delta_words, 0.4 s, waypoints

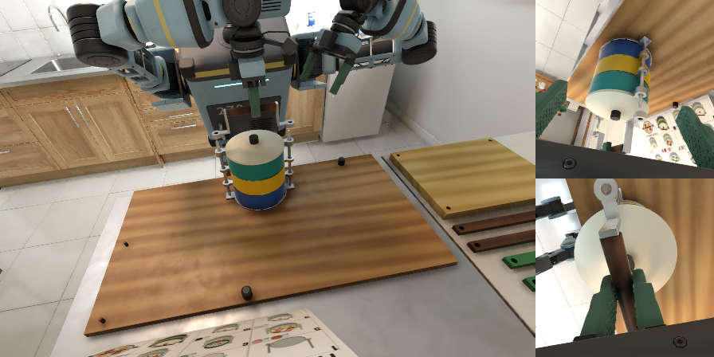R -49 266 553, 0 100 -1, 16 0 -99, 17. L 117 261 677, -46 84 -29, 54 0 -84, 110. Base. Camera 1410, -5 66 75, 100 7 0

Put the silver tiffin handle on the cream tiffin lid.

R left 2 down 2 tipaway 0 close 17 L left 1 tipright 1 B499500500
